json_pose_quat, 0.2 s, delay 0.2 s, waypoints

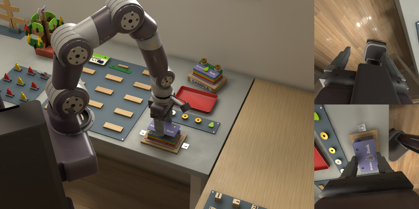R 81 -484 65, 0 -1 -100, -70 71 0, 55. L 451 236 100, 0 0 -100, 0 -100 0, 94. Base. Camera -987 -96 1235, 69 -24 -69, -35 -94 -3
{"right": {"position": [0.081, -0.484, 0.065], "rotation": [0.002, 0.381, -0.925, 0.003], "gripper": 0.055}, "left": {"position": [0.451, 0.236, 0.100], "rotation": [0.001, -1.000, 0.000, 0.001], "gripper": 0.094}, "base": [0.000, 0.000, 0.000]}

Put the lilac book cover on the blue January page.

{"right": {"position": [0.081, -0.485, 0.057], "rotation": [0.001, 0.385, -0.923, 0.004], "gripper": 0.050}, "left": {"position": [0.450, 0.236, 0.101], "rotation": [0.000, -1.000, 0.000, 0.001]}}
